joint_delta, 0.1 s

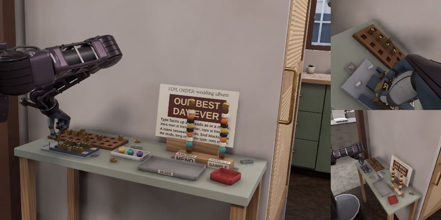R joints 101 9 -124 128 -137 76 -56, 392 46 58, 0 0 -100, 99 15 0, 5, tips 13 27 104, 13 52 105, 6 38 53, -9 35 47, -18 35 43. Torso joints 642. Base. Camera -541 -975 462, 83 51 -21, 53 -85 5

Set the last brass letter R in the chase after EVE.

R480494487494480502510495t502516494i502485495m500500500r500500500l500500500 B500500500
